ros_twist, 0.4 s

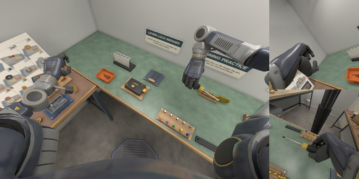R 431 -298 182, -16 -29 -94, -86 52 -2, 24, tips 18 26 124, 21 66 126, 3 65 125, -13 62 121, -27 61 109. L 478 363 250, 76 4 -64, -64 -3 -77, 6, tips 18 -32 107, 18 -62 108, 7 -43 74, -10 -40 66, -21 -39 60. Base. Head 3 58. Camera 102 4 636, 53 3 -85, 5 -100 0

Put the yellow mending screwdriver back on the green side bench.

right_twist: {linear: {x: -0.010, y: -0.011, z: -0.178}, angular: {x: -0.05, y: 0.05, z: 0.02}}
right_gripper: {position: 0.010}
right_thumb: {thumb_x: 0.000, thumb_y: 0.000, thumb_z: 0.000}
right_index: {index_x: 0.000, index_y: 0.000, index_z: 0.000}
right_middle: {middle_x: 0.000, middle_y: 0.000, middle_z: 0.000}
right_ring: {ring_x: 0.000, ring_y: 0.000, ring_z: 0.000}
right_little: {little_x: 0.000, little_y: 0.000, little_z: 0.000}
left_twist: {linear: {x: 0.000, y: 0.000, z: 0.000}, angular: {x: 0.00, y: 0.00, z: 0.00}}
left_gripper: {position: 0.006}
left_thumb: {thumb_x: 0.000, thumb_y: 0.000, thumb_z: 0.000}
left_index: {index_x: 0.000, index_y: 0.000, index_z: 0.000}
left_middle: {middle_x: 0.000, middle_y: 0.000, middle_z: 0.000}
left_ring: {ring_x: 0.000, ring_y: 0.000, ring_z: 0.000}
left_little: {little_x: 0.000, little_y: 0.000, little_z: 0.000}
cmd_vel: {linear: {x: 0.000, y: 0.000}, angular: {z: 0.000}}
head: {pan: 0.00, tilt: 0.00}
